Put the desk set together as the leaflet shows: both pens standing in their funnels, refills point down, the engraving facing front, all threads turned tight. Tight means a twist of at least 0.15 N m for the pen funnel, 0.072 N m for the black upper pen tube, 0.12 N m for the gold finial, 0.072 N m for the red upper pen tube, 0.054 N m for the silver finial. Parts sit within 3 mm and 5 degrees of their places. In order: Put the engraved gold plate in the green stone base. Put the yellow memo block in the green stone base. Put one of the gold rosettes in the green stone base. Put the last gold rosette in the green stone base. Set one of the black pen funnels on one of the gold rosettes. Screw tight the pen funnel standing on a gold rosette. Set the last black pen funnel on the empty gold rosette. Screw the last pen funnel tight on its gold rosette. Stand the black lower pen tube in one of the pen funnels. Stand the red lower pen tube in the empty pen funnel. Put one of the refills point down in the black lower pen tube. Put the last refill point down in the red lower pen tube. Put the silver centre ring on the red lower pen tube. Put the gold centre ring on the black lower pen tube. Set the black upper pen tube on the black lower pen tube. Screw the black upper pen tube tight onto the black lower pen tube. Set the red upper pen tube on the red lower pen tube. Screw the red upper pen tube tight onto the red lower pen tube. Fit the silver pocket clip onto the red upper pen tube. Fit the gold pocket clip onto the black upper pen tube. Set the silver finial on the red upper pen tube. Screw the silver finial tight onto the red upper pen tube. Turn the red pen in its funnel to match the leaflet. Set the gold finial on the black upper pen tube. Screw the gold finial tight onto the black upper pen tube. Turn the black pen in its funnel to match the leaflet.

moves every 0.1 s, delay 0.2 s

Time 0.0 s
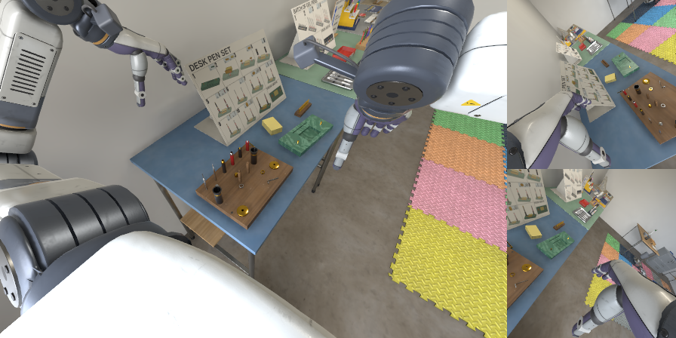C552 R546569318500600500559500581096t515488623i521606624m504606625r487607622l472604602e604522256 L447566359500600500441500419096t515512623i521394624m504394625r487393622l472396602e385573303 E536551

hold
B500500502
B500500507
B500500514
B500500521
B500500527
B500500534
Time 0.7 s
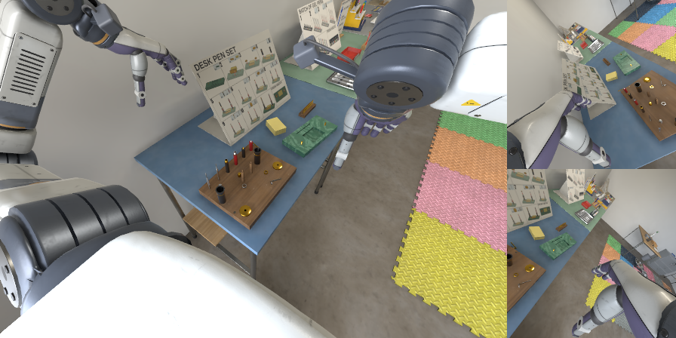C552 R546569318500600500559500581096t515488623i521606624m504606625r487607622l472604602e604522256 L447566359500600500441500419096t515512623i521394624m504394625r487393622l472396602e385573303 E536551

B500500540
B500500546
B500500552
B500500558
B500500562
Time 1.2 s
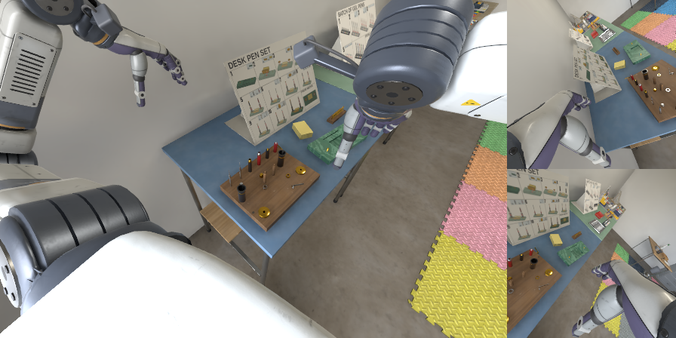C552 R546569318500600500559500581096t515488623i521606624m504606625r487607622l472604602e604522256 L447566359500600500441500419096t515512623i521394624m504394625r487393622l472396602e385574303 E536551

B500500566
B500500571
B500500575
B500500578
B500500580
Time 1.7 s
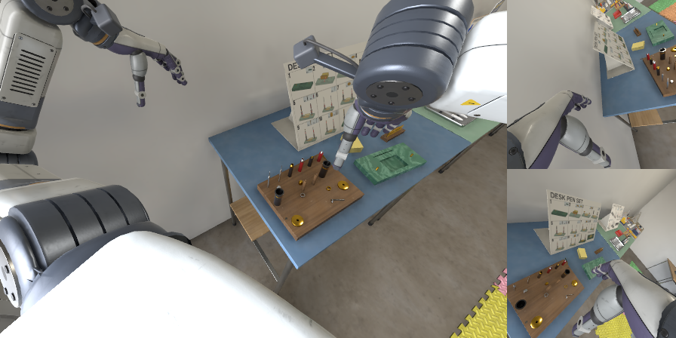C552 R546569318500600500559500581096t515488623i521606624m504606625r487607622l472604602e604522256 L447566359500600500441500419096t515512623i521394624m504394625r487393622l472396602e385574303 E536551

B500500582
B500500583
B500500585
B500500584
B500500585
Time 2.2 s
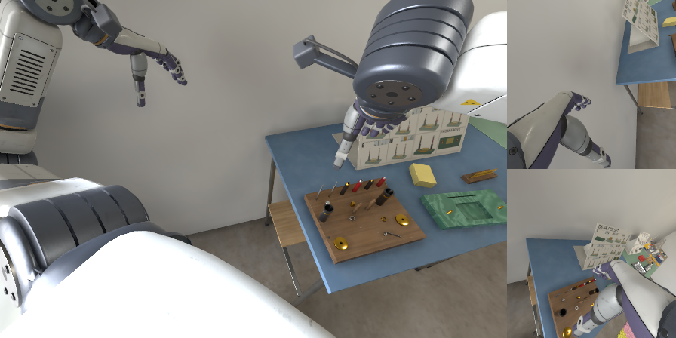C552 R546569318500600500559500581096t515488623i521606624m504606625r487607622l472604602e604522256 L447566359500600500441500419096t515512623i521394624m504394625r487393622l472396602e385574303 E536551

B500500584
B500500583
B500500580
B500500578
B500500576
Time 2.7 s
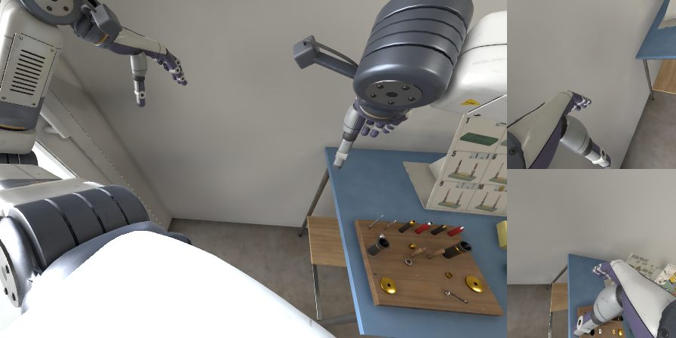C552 R546569318500600500559500581096t515488623i521606624m504606625r487607622l472604602e604522256 L447566359500600500441500419096t515512623i521394624m504394625r487393622l472396602e385574303 E536551

B500500572
B500500567
B500500563
B500500558
B500500552
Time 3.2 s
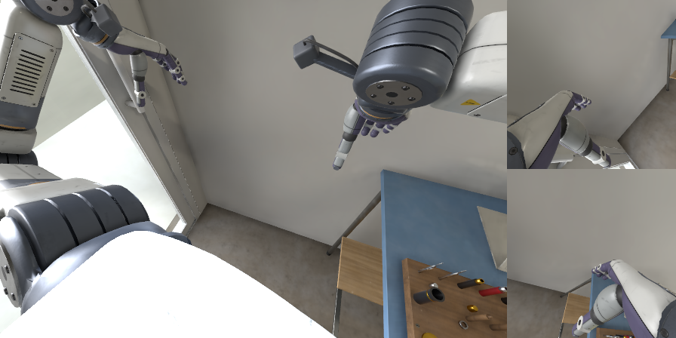C552 R546569318500600500559500581096t515488623i521606624m504606625r487607622l472604602e604522256 L447566359500600500441500419096t515512623i521394624m504394625r487393622l472396602e385574303 E536551

B500500547
B500500542
B500500536
B500500529
B500500523
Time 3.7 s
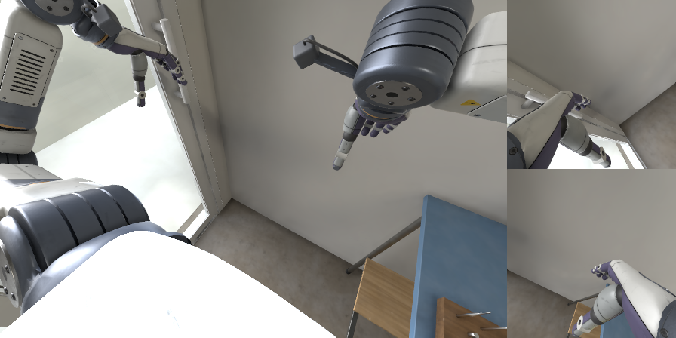C552 R546569318500600500559500581096t515488623i521606624m504606625r487607622l472604602e604522256 L447566359500600500441500419096t515512623i521394624m504394625r487393622l472396602e385574303 E536551

B500500515
B500500508
hold
hold
hold
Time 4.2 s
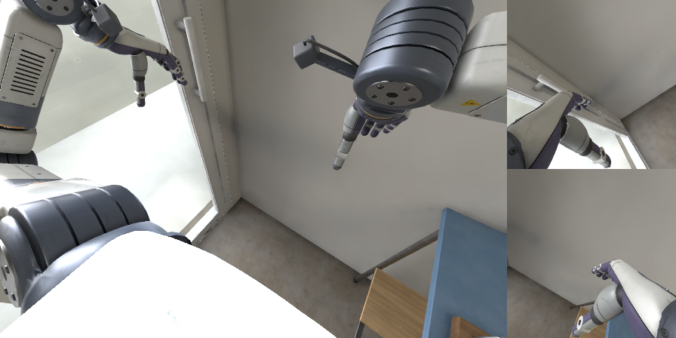C552 R546569318500600500559500581096t515488623i521606624m504606625r487607622l472604602e604522256 L447566359500600500441500419096t515512623i521394624m504394625r487393622l472396602e385574303 E536551

hold
hold
R500503500e500503500 L500503500e500503500
R500509500e500509500 L500509500e500510500
R500517500e500517500 L500517500e500517500
R500523500e500522500 L500523500e500522499
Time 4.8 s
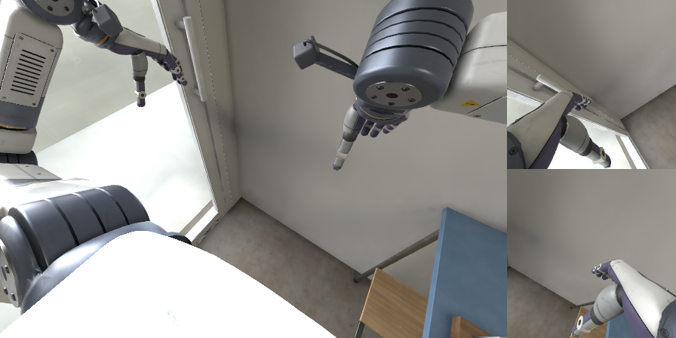C552 R546570318500600500559500581096t515488623i521606624m504606625r487607622l472604602e604522256 L447566359500600500441500419096t515512623i521394624m504394625r487393622l472396602e385574303 E536551

R500527500e500524501 L500527500e500525498
R500526500e500524501 L500526500e500524498
R500522500e500521500 L500522500e500521499
R500520500e500520500 L500520500e500520500
R500520500e500520500 L500520500e500520500
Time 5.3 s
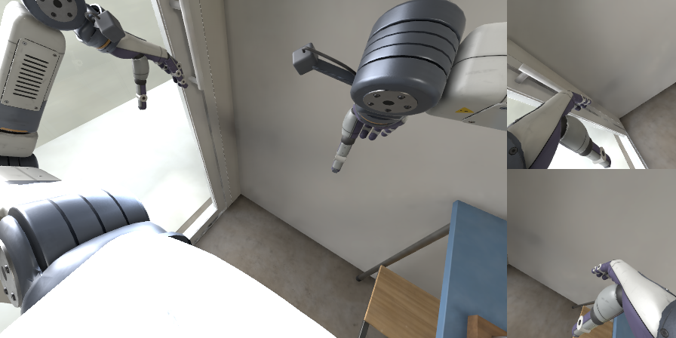C552 R546571318500600500559500581096t515488623i521606624m504606625r487607622l472604602e604522256 L447568359500600500441500419096t515512623i521394624m504394625r487393622l472396602e385575302 E536551

R500519500e500520500 L500520500e500520501
R500520500e500520500 L500520500e500520501
R500520500e500520500 L500519500e500520501
R500519500e500520500 L500519500e500519501
R500518500e500520500 L500519500e500519501
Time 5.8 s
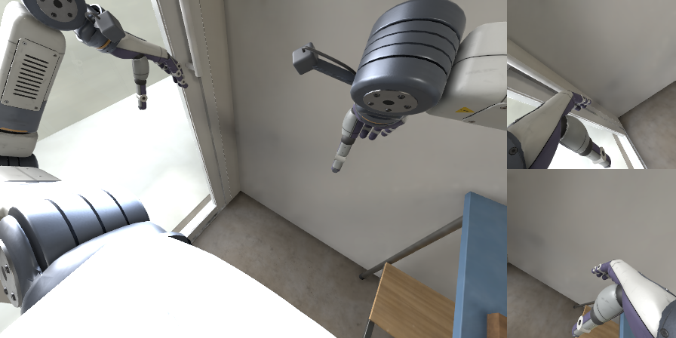C552 R546571318500600500559500581096t515488623i521606624m504606625r487607622l472604602e604522256 L447567359500600500441500419096t515512623i521394624m504394625r487393622l472396602e385575303 E536551

R500516500e499518499 L500516500e500518502
R500510500e499512499 L500509500e501512503
hold
L500500500
hold
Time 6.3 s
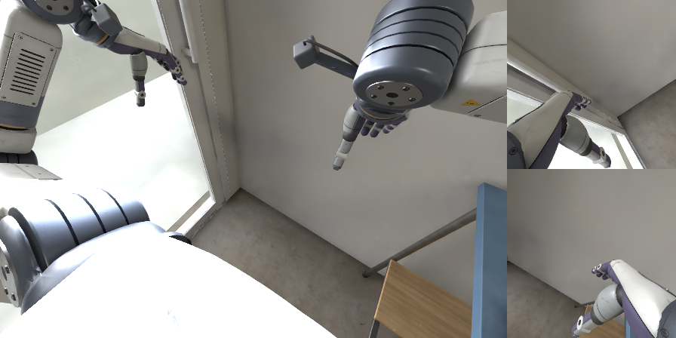C552 R546569318500600500559500581096t515488623i521606624m504606625r487607622l472604602e604521256 L447565359500600500441500419096t515512623i521394624m504394625r487393622l472396602e385573303 E536551

hold
hold
E495499
R500500500 E480497
E456493
E427488
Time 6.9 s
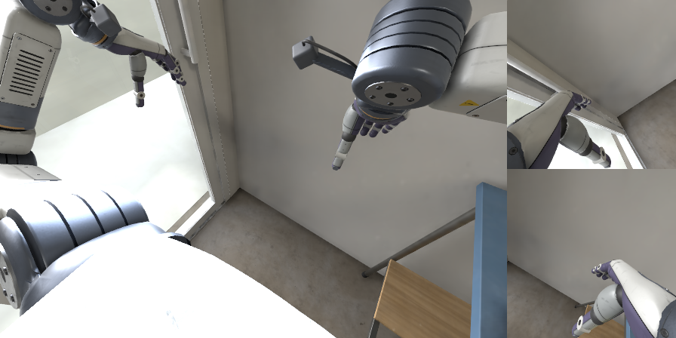C552 R544570319500600500557500582096t515488623i521606624m504606625r487607622l472604602e604522259 L444566357500600500443500418096t515512623i521394624m504394625r487393622l472396602e383574301 E535551

E398483
E373479
E353476
E340474
E334473
